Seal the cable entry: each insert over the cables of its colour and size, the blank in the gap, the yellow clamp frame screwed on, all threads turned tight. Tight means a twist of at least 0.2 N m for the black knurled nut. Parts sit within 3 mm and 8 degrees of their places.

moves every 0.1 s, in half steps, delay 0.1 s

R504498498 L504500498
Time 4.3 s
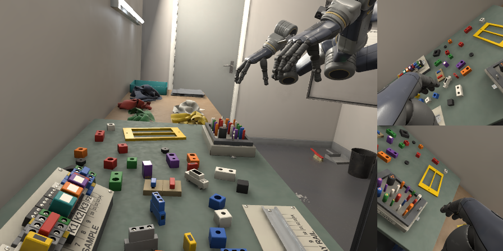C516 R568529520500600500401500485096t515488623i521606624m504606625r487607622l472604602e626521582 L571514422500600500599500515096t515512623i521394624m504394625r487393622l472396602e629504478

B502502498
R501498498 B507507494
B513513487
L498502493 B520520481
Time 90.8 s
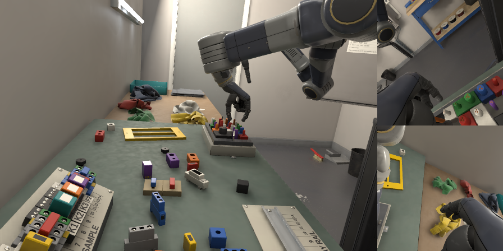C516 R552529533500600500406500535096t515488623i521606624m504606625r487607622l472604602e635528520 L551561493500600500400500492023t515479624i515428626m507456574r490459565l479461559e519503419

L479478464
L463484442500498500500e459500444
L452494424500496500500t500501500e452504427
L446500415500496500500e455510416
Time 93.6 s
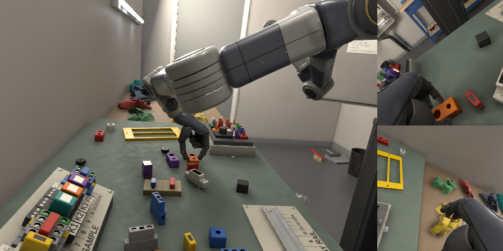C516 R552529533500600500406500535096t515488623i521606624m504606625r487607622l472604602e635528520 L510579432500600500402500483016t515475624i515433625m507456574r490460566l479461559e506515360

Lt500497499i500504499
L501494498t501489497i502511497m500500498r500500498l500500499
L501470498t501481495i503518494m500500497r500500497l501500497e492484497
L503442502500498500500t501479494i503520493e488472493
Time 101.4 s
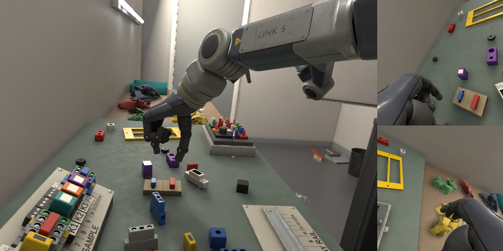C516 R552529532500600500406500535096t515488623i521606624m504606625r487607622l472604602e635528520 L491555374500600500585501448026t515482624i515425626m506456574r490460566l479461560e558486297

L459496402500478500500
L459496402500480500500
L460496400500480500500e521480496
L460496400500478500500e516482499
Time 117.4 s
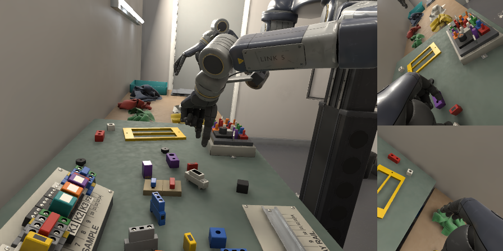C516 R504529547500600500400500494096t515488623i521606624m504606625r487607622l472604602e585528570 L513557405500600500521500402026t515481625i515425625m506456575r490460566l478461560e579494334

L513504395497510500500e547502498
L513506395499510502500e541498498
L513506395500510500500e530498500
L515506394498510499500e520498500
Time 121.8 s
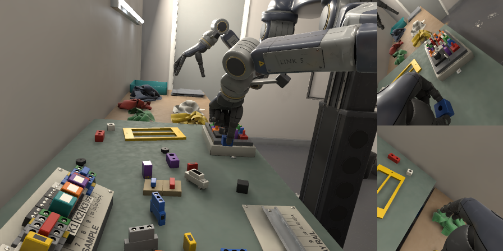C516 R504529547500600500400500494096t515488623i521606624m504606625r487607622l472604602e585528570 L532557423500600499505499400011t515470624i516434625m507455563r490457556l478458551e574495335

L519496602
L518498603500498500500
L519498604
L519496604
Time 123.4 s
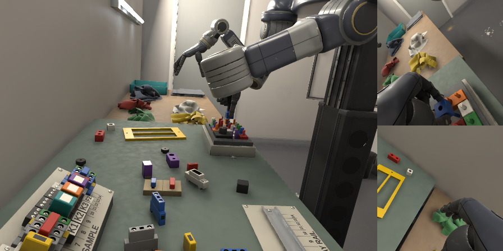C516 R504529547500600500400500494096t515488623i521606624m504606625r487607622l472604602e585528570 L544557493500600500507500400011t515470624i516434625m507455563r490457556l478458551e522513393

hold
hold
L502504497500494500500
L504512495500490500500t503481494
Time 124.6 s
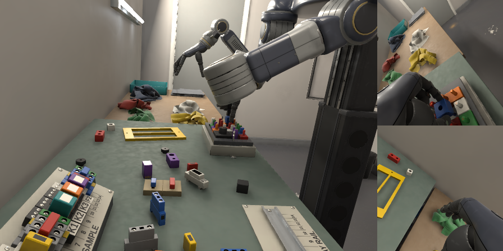C516 R504529547500600500400500494096t515488623i521606624m504606625r487607622l472604602e585528570 L544562493500600500511500401013t516471624i516431625m507455563r490457556l478458551e524516392

Lt499506500i500495500
Lt499507501
Lt499507501i500495501
Li500495501
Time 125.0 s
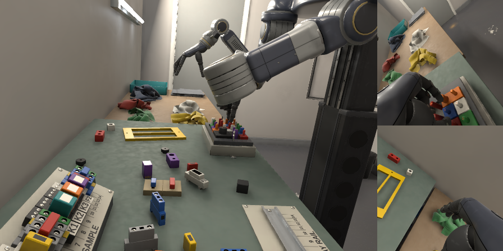C516 R504529547500600500400500494096t515488623i521606624m504606625r487607622l472604602e585528570 L544562493500600500511500401018t515475624i517430625m507455563r490457556l478458551e523516392

L501502498t500504500i500495501
hold
Lt500501500i499495501
Lt500498500
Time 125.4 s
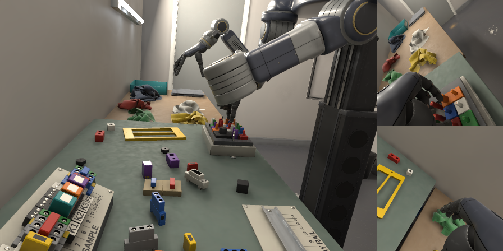C516 R504529547500600500400500494096t515488623i521606624m504606625r487607622l472604602e585528570 L544561493500600500511500401023t515479624i517429625m507455563r490457556l478458551e523516392

L500500497t500502500i499491501m500501503r500501502l500501501
L494490488500506500500i498489500m500501506r500503503l501503503
L484478478500514500500i498490500r500502506l500502505
L473482460500524500500i499501500m499500506r500501504l500501503
L464494445500532500500i500505500m499500505r500500503l500500502
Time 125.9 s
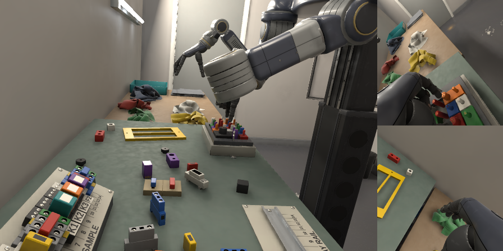C516 R504529548500600500400500494096t515488623i521606624m504606625r487607622l472604602e585528570 L542559491500600500506500400028t515481624i515419626m507456568r490460559l479461554e523514389

L458500439500536500500i500506500m500501505r500500502l500499503
L456500439500536500500r500500502
L456500439500536500500t500501501r500500502
L457500440500538500500r500500502l501500501e514488465
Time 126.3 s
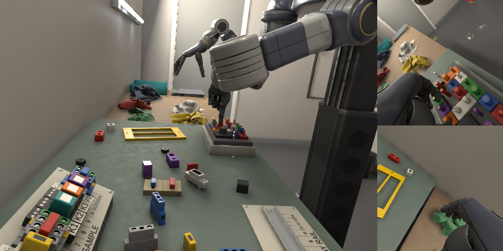C516 R504529547500600500400500494096t515488623i521606624m504606625r487607622l472604602e585528570 L533559478500600500481500402026t515481624i515424626m506457574r490460563l478460557e525507376

L457502440500538500500r500500502e512492474
L458504439500538500500r500500502l501500501e510498483
L458506439500538500500l500501501
L459510442500538500500
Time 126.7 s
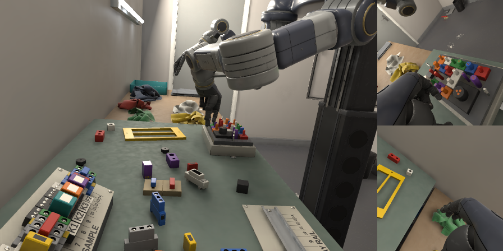C516 R504529547500600500400500494096t515488623i521606624m504606625r487607622l472604602e585528570 L522560464500600500452500413027t515482625i515424626m507457574r490460565l479460559e528506369

L459512442500538500500
L459514442499538502500
L457518440499538502500e491490508
L457518440500538500500e488488513
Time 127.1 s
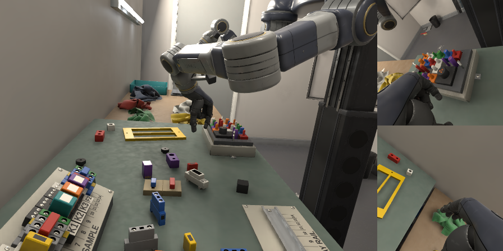C516 R504529547500600500400500494096t515488623i521606624m504606625r487607622l472604602e585528570 L513562453501600500432500427027t515482625i515424626m507457574r490460566l478461559e528506369

L459518442500536500500e486490515
L459518442499536502500e483488520
L459516442499538502500
L459516444499536502500
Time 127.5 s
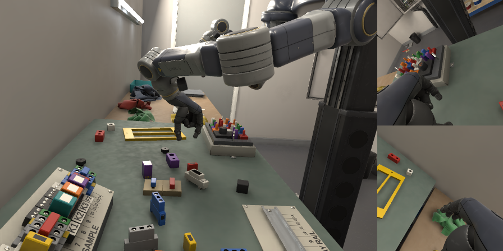C516 R504529547500600500400500494096t515488623i521606624m504606625r487607622l472604602e585528570 L502567438501600500412500452027t515482625i515424626m507457574r490460566l478461559e525503373

L468516453500530500500
L475510464500524500500
L488504479
L498500493499504502500
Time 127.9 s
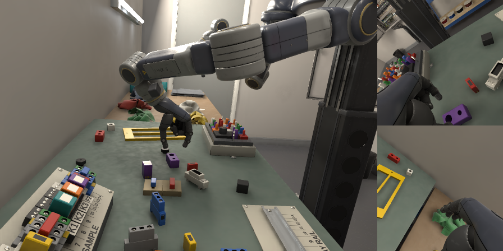C516 R504529547500600500400500494096t515488623i521606624m504606625r487607622l472604602e585528570 L495569430501600500404501471027t515482625i515424626m507457574r490460566l478461559e523502377

hold
hold
L503516500t500497499i500503499
L502530501500502500500t501490498i501510498m500500499r500500499l501500499
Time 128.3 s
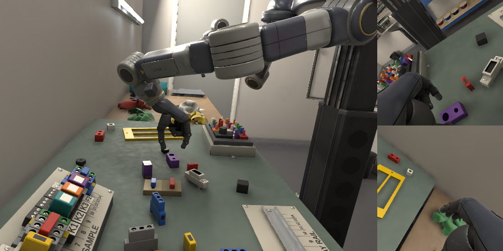C516 R504529547500600500400500494096t515488623i521606624m504606625r487607622l472604602e585528570 L495570429500600500404500471027t515482625i515424626m507457574r490460566l478461559e523503377

L502534501t500496499i500504499m499500500r499500500l501500500
L503530500t501492499i501508499m500500498r500500498l500499498e500510510
L503526500t500499501i500501501m500500501r500500501l500500501e500506507
L503524500e502508507
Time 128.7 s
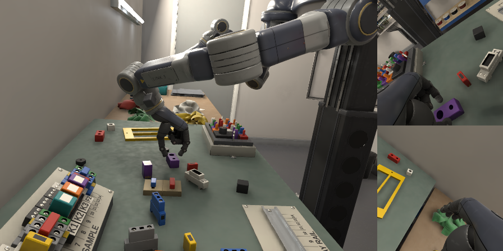C516 R504529547500600500400500494096t515488623i521606624m504606625r487607622l472604602e585528570 L495577430501600500404500472015t516474623i516432624m506457573r490460565l479461558e522505379

L501514498t499502501i499501501e501506506
L501504498t499503500i499503500
Li500504500
L503494500i500505500
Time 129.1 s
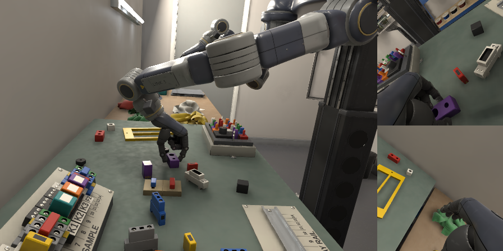C516 R504529547500600500400500494096t515488623i521606624m504606625r487607622l472604602e585528570 L495580430501600500404501472016t515476624i515434625m507457574r490460566l479461560e523506380

L503468500
L504442501502498501500i500505500
L514440505502488501500i500505500
L520450510500478500500i500505500e510484470
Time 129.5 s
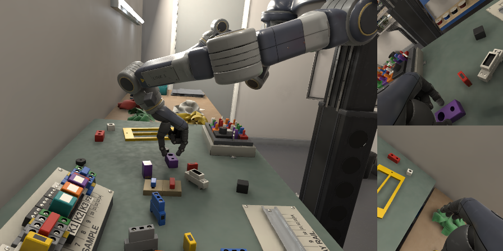C516 R504529547500600500400500494096t515488623i521606624m504606625r487607622l472604602e585528570 L495572430500600500404500471015t515477624i515439625m506457574r490460566l479461560e523503376

L520468513500470500500i500505500e512490471
L520480513500464500500i500505500
L520488513500462500500i500505500
L522490514500462500500i501506499
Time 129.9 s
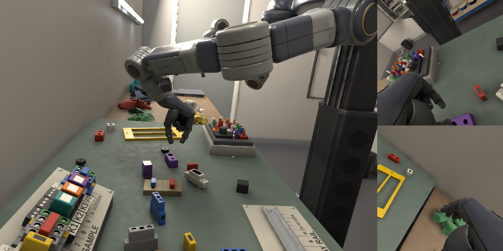C516 R504529547500600500400500494096t515488623i521606624m504606625r487607622l472604602e585528570 L499566433500600500412500452012t515477624i516444626m506457574r490460566l479461560e526502370

L524490515501462498500t501491499i502508497m500500499r500500499l500500499
L525492516501462498500t500496500i500503499m500499500r499500500e526506469
L525492516500462500500t500495500r499500500
L525492516500462500500t500496501i499498502r500500501
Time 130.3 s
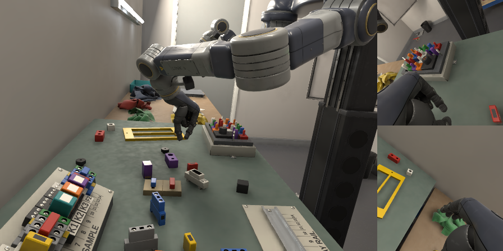C516 R504529547500600500400500494096t515488623i521606624m504606625r487607622l472604602e585528570 L504564436501600500430500429003t515472624i517451624m506457574r490460566l479461559e531504363

L524492518502462501500
L524492518502462501500t500494500r501500500
L525492516500460500500t500493500l500500501e526500475
L525492516500460500500t500494500e524494475
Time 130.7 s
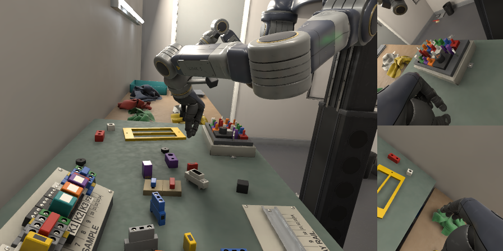C516 R504529547500600500400500494096t515488623i521606624m504606625r487607622l472604602e585528570 L509562441500600500456500410000t515467624i517449625m506456574r490460566l478461559e539506356

L525490516500462500500t500495500
L525490516500462500500t500494500
L525492516500462500500t500494500
L525492516500462500500t500495499i501504499l501500499
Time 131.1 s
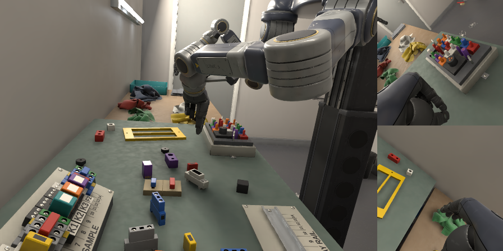C516 R504529547500600500400500494096t515488623i521606624m504606625r487607622l472604602e585528570 L514560445500600499485499401000t515461625i517448626m506456574r491460566l478461560e544505351

L524492518502462501500t500494498i501507498m500500497r500500497l501500497
L525492516502462501500t500495498i501506498
L525492516500462500500m500500497r500500497
L525494516498462499500t500496499i500503499m500500497r499499498l500499498
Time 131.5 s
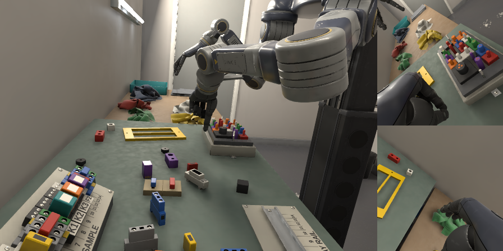C516 R504529547500600500400500494096t515488623i521606624m504606625r487607622l472604602e585528570 L519559448500600500513500401000t515461625i517450625m506456572r491460564l479461557e546505349

L527496518501462498500t500497499i500499500m500501500r499499500l500499500
L524494518500460500500t500497499m500501502r500500501l500500501
L524494518500460500500r500500502l500501502
L524496518500462500500m500500502r500500502l500501502
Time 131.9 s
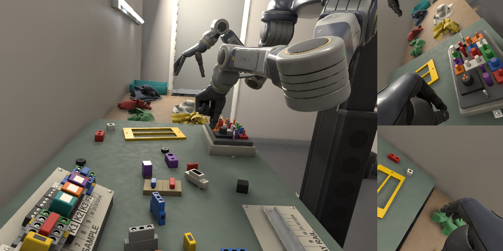C516 R504529547500600500400500494096t515488623i521606624m504606625r487607622l472604602e585528570 L524557452500600500541500409000t515462625i517450625m506457572r490460563l479460557e547512352

L525496516500462500500r500500502e496544532
L525496516500460500500m500500501e491546538
L524496518500460500500e490550547
L524496518499462502500
